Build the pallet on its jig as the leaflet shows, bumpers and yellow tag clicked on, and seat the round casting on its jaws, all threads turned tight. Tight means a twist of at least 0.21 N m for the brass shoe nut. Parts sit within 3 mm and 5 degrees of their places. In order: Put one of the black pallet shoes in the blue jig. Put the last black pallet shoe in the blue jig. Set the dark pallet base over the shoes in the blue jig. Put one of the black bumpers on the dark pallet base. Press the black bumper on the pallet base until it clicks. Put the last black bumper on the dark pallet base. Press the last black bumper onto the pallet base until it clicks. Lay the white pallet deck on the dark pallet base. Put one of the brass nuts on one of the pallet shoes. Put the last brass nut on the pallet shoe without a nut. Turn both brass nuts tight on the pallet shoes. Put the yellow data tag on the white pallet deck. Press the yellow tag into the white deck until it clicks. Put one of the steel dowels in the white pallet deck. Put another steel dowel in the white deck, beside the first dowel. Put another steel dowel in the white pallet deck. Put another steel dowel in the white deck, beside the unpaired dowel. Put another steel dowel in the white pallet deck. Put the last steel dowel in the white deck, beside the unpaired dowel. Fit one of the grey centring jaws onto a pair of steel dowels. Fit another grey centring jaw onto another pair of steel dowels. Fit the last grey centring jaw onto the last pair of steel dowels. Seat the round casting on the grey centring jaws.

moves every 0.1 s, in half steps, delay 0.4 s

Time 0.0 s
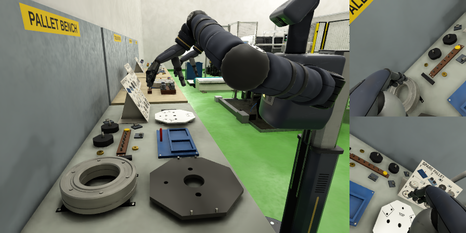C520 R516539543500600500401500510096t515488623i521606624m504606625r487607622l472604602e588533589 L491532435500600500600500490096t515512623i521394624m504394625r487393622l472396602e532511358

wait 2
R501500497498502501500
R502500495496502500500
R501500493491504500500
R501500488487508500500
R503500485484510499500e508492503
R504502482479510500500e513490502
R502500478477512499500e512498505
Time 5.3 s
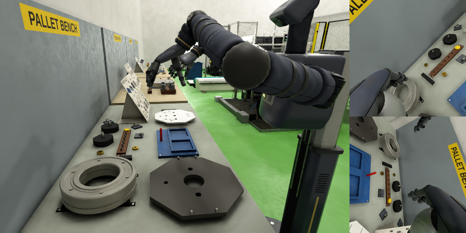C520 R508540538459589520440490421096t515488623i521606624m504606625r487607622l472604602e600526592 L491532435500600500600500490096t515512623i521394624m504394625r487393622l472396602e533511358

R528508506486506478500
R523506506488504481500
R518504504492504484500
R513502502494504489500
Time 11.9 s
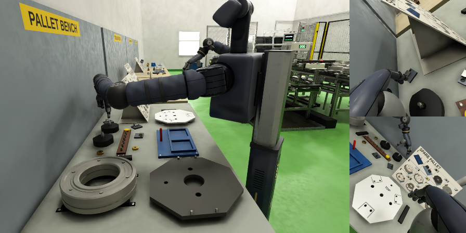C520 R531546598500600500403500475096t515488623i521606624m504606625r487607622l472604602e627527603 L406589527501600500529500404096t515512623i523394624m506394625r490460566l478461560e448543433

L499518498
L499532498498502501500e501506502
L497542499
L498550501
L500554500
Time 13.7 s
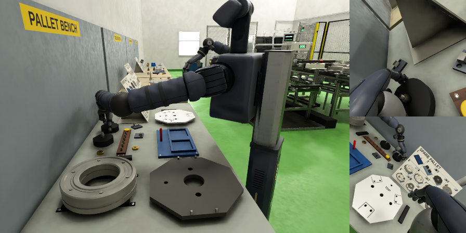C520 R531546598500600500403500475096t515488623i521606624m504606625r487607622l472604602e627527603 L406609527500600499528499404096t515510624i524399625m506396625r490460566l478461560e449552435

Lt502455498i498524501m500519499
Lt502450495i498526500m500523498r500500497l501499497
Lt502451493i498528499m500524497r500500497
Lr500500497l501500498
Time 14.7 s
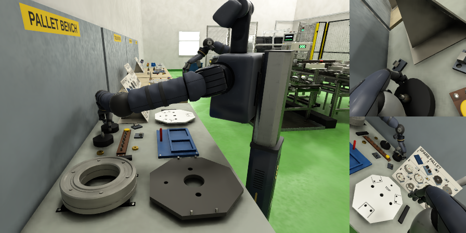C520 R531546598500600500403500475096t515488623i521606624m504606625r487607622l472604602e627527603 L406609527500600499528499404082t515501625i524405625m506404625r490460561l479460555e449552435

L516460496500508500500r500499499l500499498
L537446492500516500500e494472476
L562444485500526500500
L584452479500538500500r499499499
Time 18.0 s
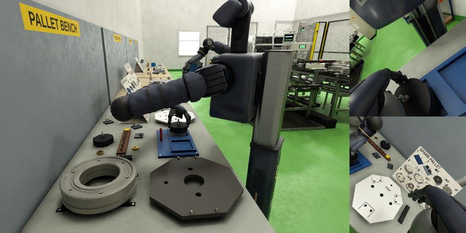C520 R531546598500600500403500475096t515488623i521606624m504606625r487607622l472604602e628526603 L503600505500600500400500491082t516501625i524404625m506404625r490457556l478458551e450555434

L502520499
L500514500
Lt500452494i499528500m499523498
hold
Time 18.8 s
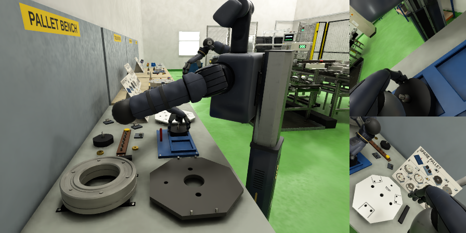C520 R532546598500600500403500475096t515488623i521606624m504606625r487607622l472604602e628526603 L503606505498600499401498489082t516501625i524405625m506404625r490457556l478458551e451558433

L500504500t501463498i499521501m499518499
L500504500499500503500t500488501i500507501m500506500
Lt500501500i500499500m500499500
Lt500502500i500498500m500498500
Lt500503500i500497500m500497500
Lt500503500i500496500m500496500
hold
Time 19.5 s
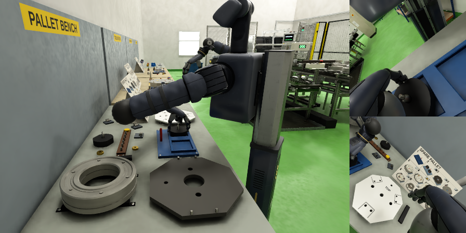C520 R532546598500600500403500475096t515488623i521606624m504606625r487607622l472604602e628526603 L503606505499600499401499489083t515501625i524404625m506404625r490457556l478458551e451558433

Lt500501500m500497500
Lt500499500m500497500
hold
hold
Lm500499501
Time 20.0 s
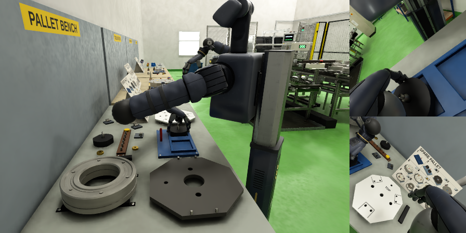C520 R531546598500600500403500475096t515488623i521606624m504606625r487607622l472604602e628526603 L503606505498600499401498489093t515507625i525398625m506400625r490457556l478458551e451558434

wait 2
L500490500
L500476500
L497454499500498500500t500501500r500502502l500501501
L492436497500494500500t500505499i499497499m500497499r500501504l501502505e488464495
L467436493500480500500t500506498i499496499m500496499r500503505l500501504
L442446488500464500500r500501506l501502504
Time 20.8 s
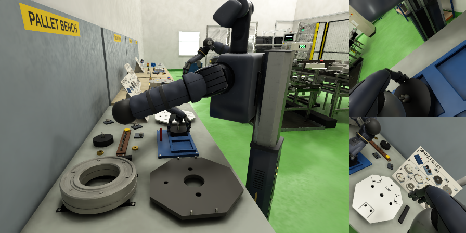C520 R531546598500600500403500475096t515488623i521606624m504606625r487607622l472604602e628526603 L503606505498600499401498489093t516506625i525398625m506398626r490457556l478458551e451558434

L426464484502452499500t500503499l501502503
L420480485502446499500r500499503l501501503
L423492486500444500500r500500502
L428494488500444500500r500500502
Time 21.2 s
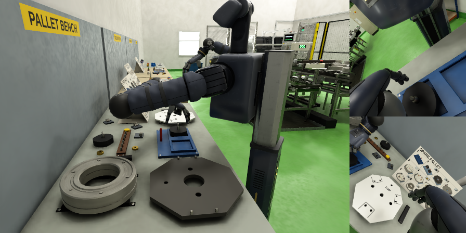C520 R532546598500600500403500475096t515488623i521606624m504606625r487607622l472604602e627527603 L500593505498600499402498482096t515509624i524396625m506395625r490459560l478460555e449551431

L433496488501444502500l500500502
L435498489503444501500e518478443
L437500488503444501500l500500501
L439500487501444502500
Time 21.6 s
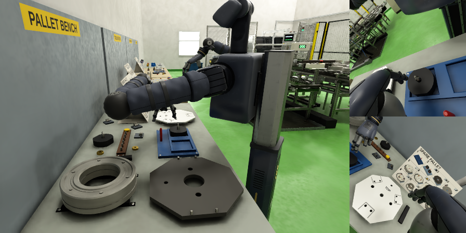C520 R531546598500600500403500475096t515488623i521606624m504606625r487607622l472604602e627527603 L483588501499600499416498446096t515512623i524394624m506394625r490460565l479461558e451547414

L442500488500444500500
L443500489502444499500
L443500489503444501500
L443500489501444502500
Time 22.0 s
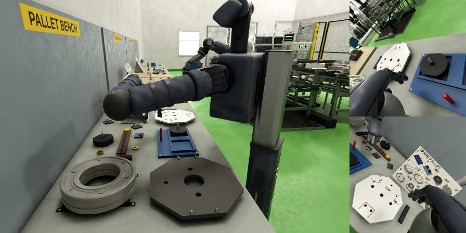C520 R531546598500600500403500475096t515488623i521606624m504606625r487607622l472604602e628526603 L469587499499600500447499415096t515513623i524394624m506394625r490460566l479461560e455543401

L443500489500444500500
L441500490500444500500
L438502490501444502500
L438502490501444502500
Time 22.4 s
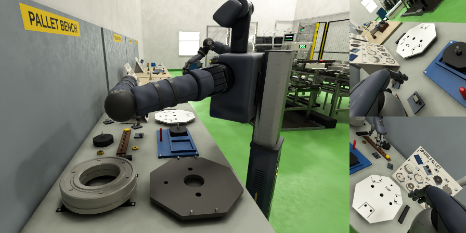C520 R531546598500600500403500475096t515488623i521606624m504606625r487607622l472604602e628526603 L456588496499600500487500401096t515513623i524394624m506394625r490460566l479461560e459541394

L437502488500444500500
L435502489502444499500
L430502487502444499500e492502515
L425504485500444500500e488498520
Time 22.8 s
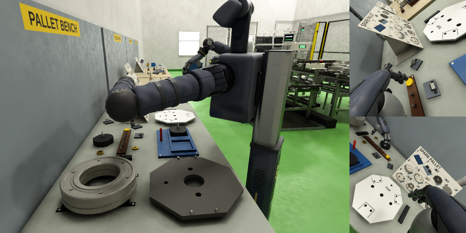C520 R531546598500600500403500475096t515488623i521606624m504606625r487607622l472604602e628526603 L442588494499600500530500405096t515513623i524394624m506394625r490460566l479461560e460540391

L423504486500448500500
L425502487500454500500
L437502488498466501500
L455502492499478503500
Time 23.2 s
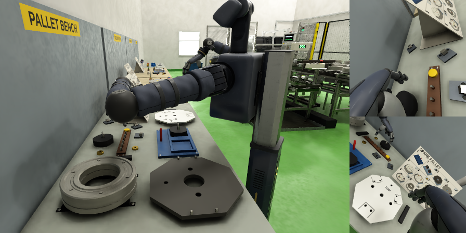C520 R531546598500600500403500475096t515488623i521606624m504606625r487607622l472604602e628526603 L428588491500600501567500426096t515513623i524394624m506394625r490460566l479461560e459541393

L476500497501488502500
L492500497
hold
hold
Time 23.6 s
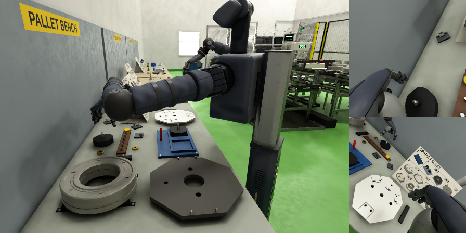C520 R531546598500600500403500475096t515488623i521606624m504606625r487607622l472604602e627527603 L412589488500600500588500453096t515513623i524394624m506394625r490460566l479461560e456542398

L500500500
hold
hold
hold
hold
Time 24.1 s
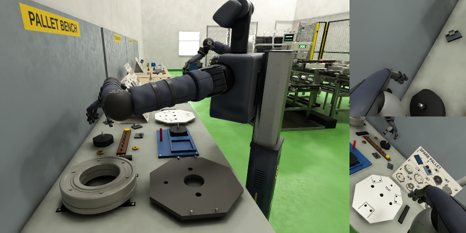C520 R531546598500600500403500475096t515488623i521606624m504606625r487607622l472604602e627527603 L408589487500600501591501458096t515513623i524394624m506394625r490460566l479461560e456542399

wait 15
L502508499
L502518499
L502532499497498499500
L502544499
L500552500
L500554500
L500548500
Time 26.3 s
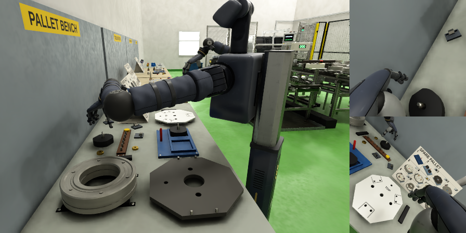C520 R532546598500600500403500475096t515488623i521606624m504606625r487607622l472604602e627527603 L409591487500600501591501457096t515513623i524394624m506394625r490460566l479461560e456543399

L500540500
L500530500
L502520499
L502508499
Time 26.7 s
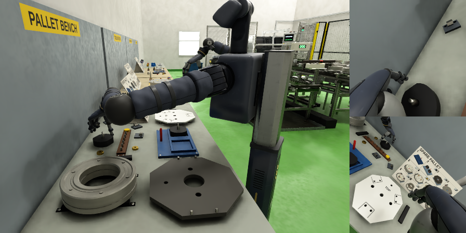C520 R531546598500600500403500475096t515488623i521606624m504606625r487607622l472604602e627527603 L409602487500600500591500458096t515513623i524394624m506394625r490460566l479461560e456546400

L500502500
hold
Lt500490501i500507501m500505500
Lt500483501i500515501m500513500
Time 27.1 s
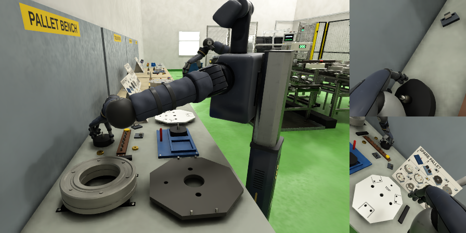C520 R531546598500600500403500475096t515488623i521606624m504606625r487607622l472604602e627527603 L409609487500600500591500458096t515513623i524394624m506394625r490460566l479461560e457549400

Lt500485501i500514500m500513500
Lt500498500i500504500m500512500
Lt500481502i499508502m500506501r500500499l500500499
Lt501462498i499517502m500514500r500500497l501500497
Lt503446491i498525501m500521498
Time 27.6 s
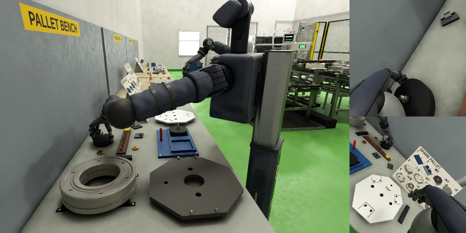C520 R531546598500600500403500475096t515488623i521606624m504606625r487607622l472604602e627527603 L409609487500600500591500458089t515504624i524402626m506399625r490460566l479461560e457549400

Lt503449491i499526500m500523497r500500497l501499497
Lt503449491i498527500m500524497r500500497l501499497
Li498528500
Lr500500497l500500498
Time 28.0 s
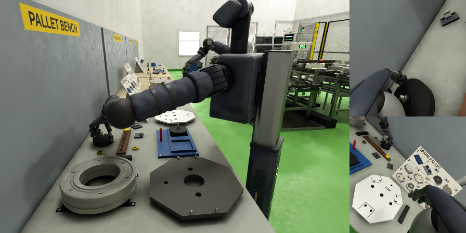C520 R531546598500600500403500475096t515488623i521606624m504606625r487607622l472604602e627527603 L409609487500600499591500458083t515501624i524404625m506403625r490460565l478461559e457549401

L500498500r500499497l500500498
L500492500
L502478499t504450491r500499497l500499498
L508454494
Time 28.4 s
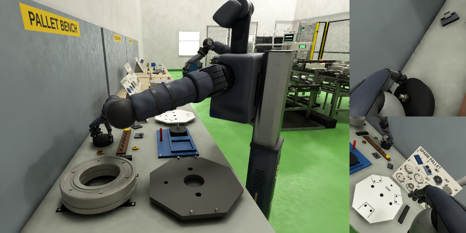C520 R531546598500600500403500475096t515488623i521606624m504606625r487607622l472604602e627527603 L409609487500600499591500458082t515500625i524403625m507403625r490460561l479460555e457549400

L519436488
L535422477r500499499l500499499e511462465
L551418464
L559424458
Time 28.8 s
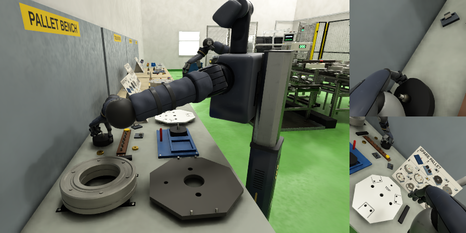C520 R531546598500600500403500475096t515488623i521606624m504606625r487607622l472604602e627527603 L409607487500600499591500458082t515500625i524403625m507403625r490459558l479460553e457548400

L561432457
L552444461
L541458470
L526472482
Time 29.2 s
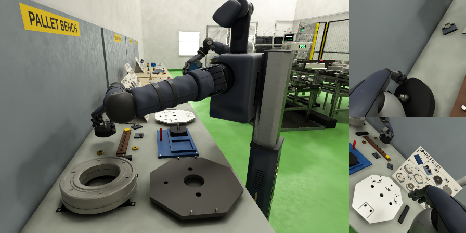C520 R531546598500600500403500475096t515488623i521606624m504606625r487607622l472604602e627526603 L416592482500600500591500458082t516499625i524403625m507403625r490458556l478459551e459541393

L513484491
hold
hold
hold
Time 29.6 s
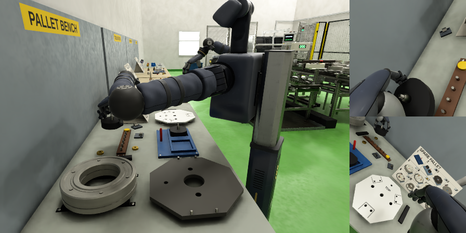C520 R531546598500600500403500475096t515488623i521606624m504606625r487607622l472604602e628527603 L427580474500600500591500458082t516500625i524403625m507403625r490458556l478459551e465536384

B501500503
B503500510
B505500521
R497500499 L499498498 B507500534
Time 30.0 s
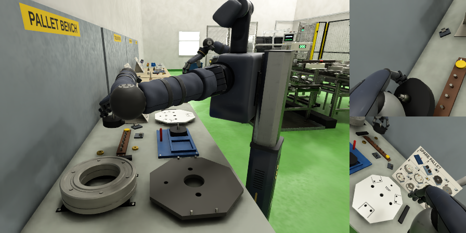C520 R531546598500600500403500475096t515488623i521606624m504606625r487607622l472604602e628527603 L429578473500600500591500458082t516500625i524403625m506403625r490458556l478459551e466535382

B510500546
B512501555
R497500499 B514501564
L501498497 B516501571
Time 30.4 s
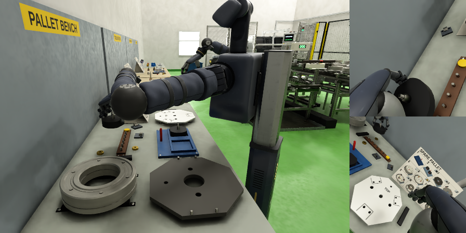C520 R528546598500600500404500473096t515488623i521606624m504606625r487607622l472604602e623527605 L428578470500600499592500460082t516500625i524403625m507403625r490458556l478459551e467535380

B517501578
B518502584
L501498497500498500500 B519502586
B519502586
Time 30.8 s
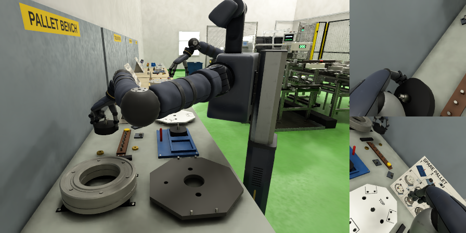C520 R505546592500600500409500459096t515488623i521606624m504606625r487607622l472604602e599526613 L426578450500600499597500474082t516500625i524403625m506403625r490458556l478459551e478535368

B519502585
R502500499 B518502582
B517502578
B516502572
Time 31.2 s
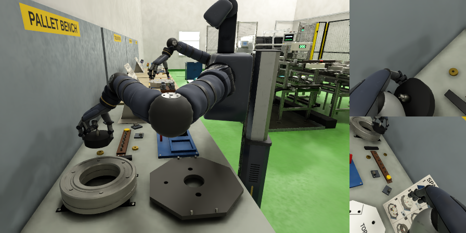C520 R473546577500600500420500440096t515488623i521606624m504606625r487607622l472604602e560526618 L428578421500600499600500497082t516499625i524403625m506403625r490458556l478459551e497535352

R503498501 B515502563
L501498502 B513501554
B511501544
L500496504 B508501534
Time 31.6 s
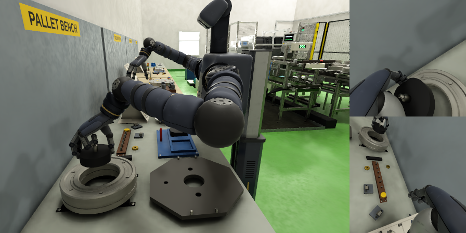C520 R445546553500600500437500423096t515488623i521606624m504606625r487607622l472604602e520526614 L437578391500600500598500521082t516499625i524403625m506403625r490458556l478459551e520535341

B505501522
R505500504 B503501510
L500496504500502500500 B499501506
B492501512
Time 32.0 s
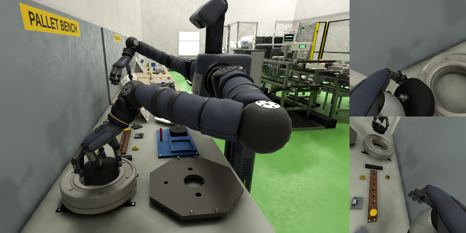C520 R428546533500600500450500413096t515488623i521606624m504606625r487607622l472604602e492526606 L447579372501600500593500536082t516500625i524403625m506403625r490458556l478459551e538535336

L503496501t502450491i499529500m499524497r499499499 B484501524
R506496499 B478500537
L510494497 B472500549
R504496498 B466499558
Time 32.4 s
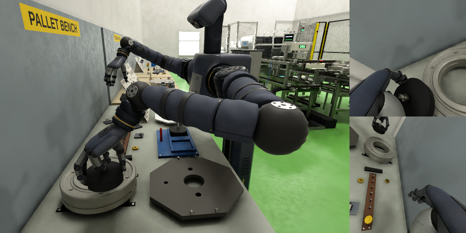C520 R425546528500600500454500411096t515488623i521606624m504606625r487607622l472604602e485527603 L451579368501600500591499540082t516499625i524403625m506403625r490458556l478459551e543535336

L503496501 B462499565
R503500501 B459498571
B457498575
L503498501 B456498577
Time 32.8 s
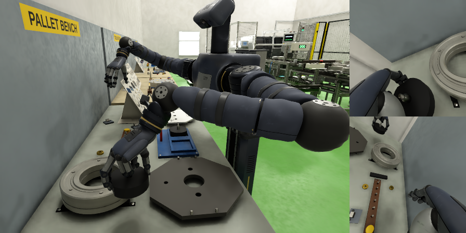C520 R429546516500600500464500407096t515488623i521606624m504606625r487607622l472604602e481527598 L472578360501600500587499550082t515500625i524403625m506403625r490457556l478458551e567535338

B457498576
B459498574
L499496503 B461498569
B465498562
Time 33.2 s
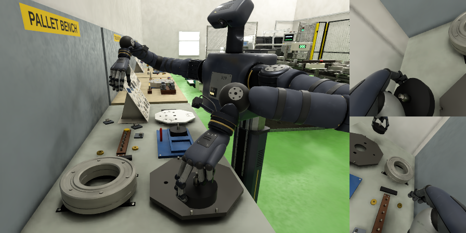C520 R440546495500600500485500401096t515488623i521606624m504606625r487607622l472604602e474526586 L516578352501600500574499567082t515500625i524403625m506403625r490457556l478458551e613535351

B471499552
L496498500 B477499541
R494502501 B483499530
B490500517
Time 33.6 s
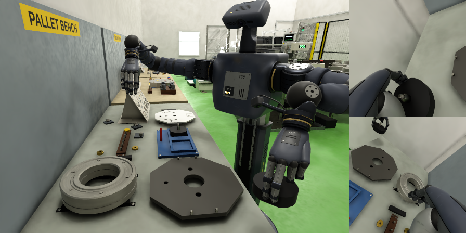C520 R457546477500600500507500400096t515488623i521606624m504606625r487607622l472604602e469526573 L561578353500600500558499581082t515500625i524403625m506403625r490457556l478458551e656535373

R496500502 L496498500
hold
hold
hold
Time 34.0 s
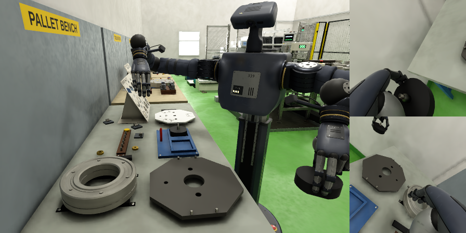C520 R468546468500600500520500402096t515488623i521606624m504606625r487607622l472604602e468526564 L588578359500600500547500588082t515500625i524404625m506403625r490457556l478458551e679535391

Lt504451491i498529500
hold
hold
hold
